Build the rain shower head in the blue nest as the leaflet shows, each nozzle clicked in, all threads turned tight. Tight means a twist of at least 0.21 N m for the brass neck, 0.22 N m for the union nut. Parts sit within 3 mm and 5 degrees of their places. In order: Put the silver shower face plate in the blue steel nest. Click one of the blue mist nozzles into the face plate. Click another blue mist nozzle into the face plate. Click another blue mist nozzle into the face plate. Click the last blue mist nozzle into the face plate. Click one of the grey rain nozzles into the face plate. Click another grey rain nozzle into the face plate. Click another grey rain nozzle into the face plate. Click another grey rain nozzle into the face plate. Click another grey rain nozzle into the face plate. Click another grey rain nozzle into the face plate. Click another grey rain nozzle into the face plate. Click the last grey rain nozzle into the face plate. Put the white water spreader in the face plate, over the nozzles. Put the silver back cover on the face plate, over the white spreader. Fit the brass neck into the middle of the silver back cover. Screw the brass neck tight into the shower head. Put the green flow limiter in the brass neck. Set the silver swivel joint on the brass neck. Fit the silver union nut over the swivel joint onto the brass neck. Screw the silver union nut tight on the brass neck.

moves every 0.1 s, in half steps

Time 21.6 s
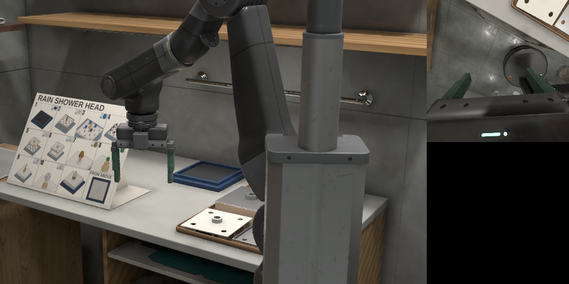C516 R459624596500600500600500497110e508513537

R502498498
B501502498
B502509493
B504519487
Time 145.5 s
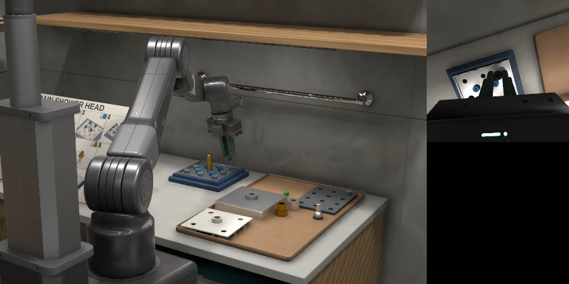C516 R510655747517597517572499430016e468562657

R446528527
R473530514503504501500
R493520503
R499508498
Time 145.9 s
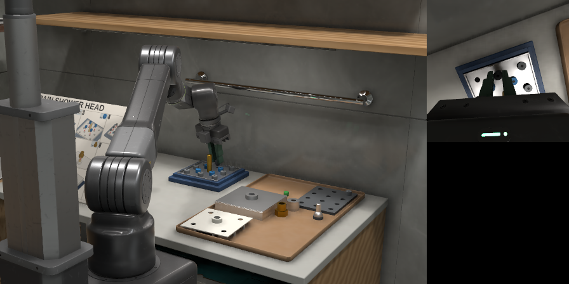C516 R503661751517597517570500428016e464567661

R499498498500500500500
hold
R501498497
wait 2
R502498495
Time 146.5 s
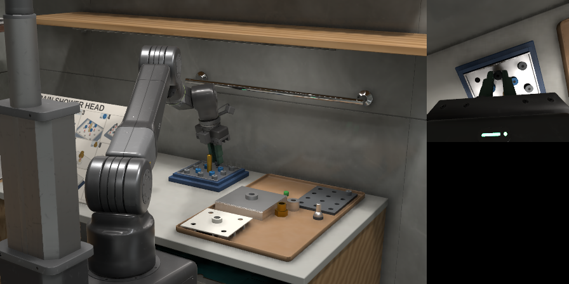C516 R502661751517597517570500428016e464567661

R504498494
hold
R501498497
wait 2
R501500497
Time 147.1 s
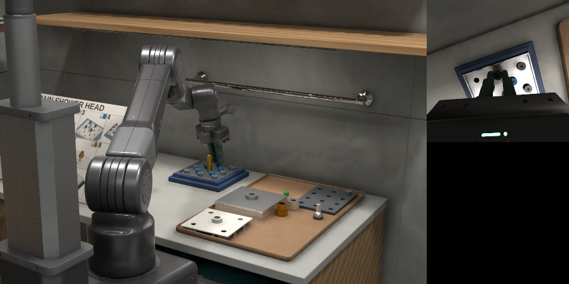C516 R503661750517597517570500428016e464567661

R501504497
R501506497
R501506497
R501510497
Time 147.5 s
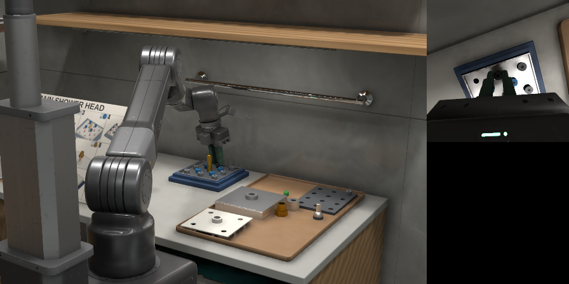C516 R503662751517597517570500428016e465567661

R501514497
R501516497
R501518497
hold
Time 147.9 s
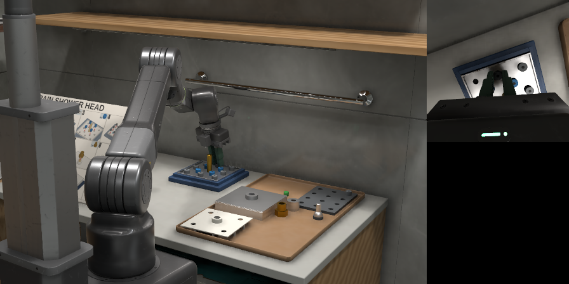C516 R503663751518597517570500428016e465568661

hold
R501502497
R501496497
hold
